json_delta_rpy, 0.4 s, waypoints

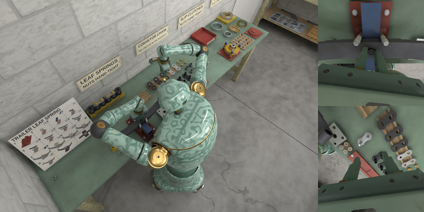R 377 -333 240, 0 0 -100, 78 -62 0, 55. L 360 10 110, 0 0 -100, -47 -88 1, 19. Base. Camera -60 472 1268, 27 -46 -85, -86 -51 0

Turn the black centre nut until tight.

{"right": {"position": {"x": 0.2, "y": 0.5, "z": 0.2}}, "left": {"position": {"x": -0.1, "y": -0.4, "z": 0.0}, "rotation": {"roll": 0.0, "pitch": 0.1, "yaw": 4.6}, "grip": 0.25}, "base": {"forward": -0.1, "left": 0.0, "turn_left": 0.0}}
